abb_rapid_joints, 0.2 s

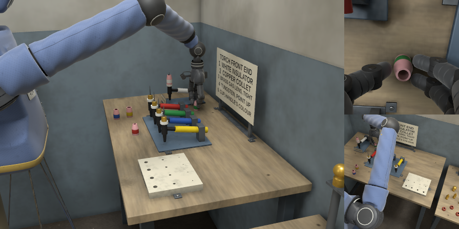R joints 114 -8 -126 68 -61 36 77, 874 187 40, 0 0 -100, 0 100 0, 28, tips 0 -26 176, 15 25 178, -15 25 178. Torso joints 537. Base. Camera 361 -1304 611, 23 90 -37, 97 -26 -2
MoveAbsJ [114.0,-7.7,-126.4,67.7,-61.2,36.4,77.3], vmax, fine, tool0;
g_MoveTo 27.9;
Set_thumb [0.0,-25.5,176.4];
Set_index [15.2,25.0,177.8];
Set_middle [-15.2,24.7,177.6];
Set_torso [537.4];
Set_base [0.0,0.0,0.0];

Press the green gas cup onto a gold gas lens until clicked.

MoveAbsJ [114.3,-7.7,-126.7,68.0,-60.6,36.5,77.7], vmax, fine, tool0;
g_MoveTo 20.4;
Set_thumb [0.0,-21.5,176.4];
Set_index [15.2,21.8,177.8];
Set_middle [-15.2,21.4,177.6];
Set_base [0.1,0.0,0.0];
